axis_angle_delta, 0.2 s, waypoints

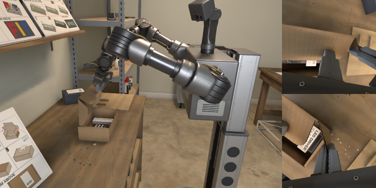R 614 -146 1006, 26 25 -93, 73 -68 2, 2. L 602 -59 1036, 34 -32 -88, -13 -95 29, 0. Base. Camera 292 1072 1437, 6 -94 -35, -100 -7 3

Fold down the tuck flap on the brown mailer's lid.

right position: 0.0 0.0 0.0; rotation: -0.02 0.91 -0.42 0.5; gripper: 0.0
left position: 1.1 0.0 -1.8; rotation: 0.36 -0.93 0.00 1.5; gripper: 0.1
base: 0.0 0.0 0.0
